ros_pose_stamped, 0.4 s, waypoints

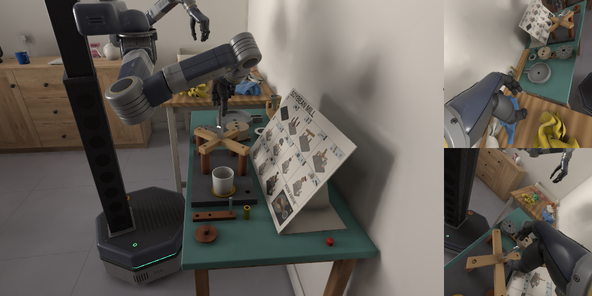R 279 -410 983, -3 11 -99, 12 99 11, 55, tips 15 12 125, 24 82 126, 6 82 126, -10 40 66, -22 39 60. L 441 206 1101, 0 0 -100, -45 89 0, 40, tips 15 -19 124, 24 -74 125, 7 -74 125, -10 -40 66, -21 -39 60. Base. Camera -42 -1138 1301, 35 78 -51, 91 -41 -1
right_pose: {position: {x: 0.2794, y: -0.4100, z: 0.9828}, orientation: {x: -0.058, y: -0.997, z: -0.057, w: 0.018}}
right_gripper: {position: 0.0548}
right_thumb: {thumb_x: 0.0148, thumb_y: 0.0125, thumb_z: 0.1249}
right_index: {index_x: 0.0236, index_y: 0.0822, index_z: 0.1257}
right_middle: {middle_x: 0.0065, middle_y: 0.0824, middle_z: 0.1256}
right_ring: {ring_x: -0.0097, ring_y: 0.0400, ring_z: 0.0661}
right_little: {little_x: -0.0216, little_y: 0.0390, little_z: 0.0596}
left_pose: {position: {x: 0.4413, y: 0.2056, z: 1.1005}, orientation: {x: -0.233, y: 0.973, z: 0.000, w: 0.001}}
left_gripper: {position: 0.0398}
left_thumb: {thumb_x: 0.0148, thumb_y: -0.0194, thumb_z: 0.1241}
left_index: {index_x: 0.0240, index_y: -0.0740, index_z: 0.1253}
left_middle: {middle_x: 0.0067, middle_y: -0.0744, middle_z: 0.1250}
left_ring: {ring_x: -0.0101, ring_y: -0.0403, ring_z: 0.0662}
left_little: {little_x: -0.0215, little_y: -0.0395, little_z: 0.0597}
base: {forward: 0.0000, left: 0.0000, turn_left: 0.000}

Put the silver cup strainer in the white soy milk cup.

right_pose: {position: {x: 0.3168, y: -0.3884, z: 1.0444}, orientation: {x: -0.259, y: -0.965, z: -0.049, w: 0.006}}
right_gripper: {position: 0.0900}
right_thumb: {thumb_x: 0.0148, thumb_y: -0.0056, thumb_z: 0.1248}
right_index: {index_x: 0.0236, index_y: 0.0988, index_z: 0.1258}
right_middle: {middle_x: 0.0065, middle_y: 0.0995, middle_z: 0.1257}
right_ring: {ring_x: -0.0098, ring_y: 0.0401, ring_z: 0.0657}
right_little: {little_x: -0.0214, little_y: 0.0391, little_z: 0.0598}
left_pose: {position: {x: 0.4413, y: 0.2060, z: 1.1004}, orientation: {x: -0.233, y: 0.973, z: 0.000, w: 0.001}}
left_thumb: {thumb_x: 0.0149, thumb_y: -0.0194, thumb_z: 0.1241}
left_ring: {ring_x: -0.0102, ring_y: -0.0402, ring_z: 0.0662}
left_little: {little_x: -0.0213, little_y: -0.0395, little_z: 0.0599}
base: {forward: -0.0003, left: -0.0001, turn_left: 0.000}
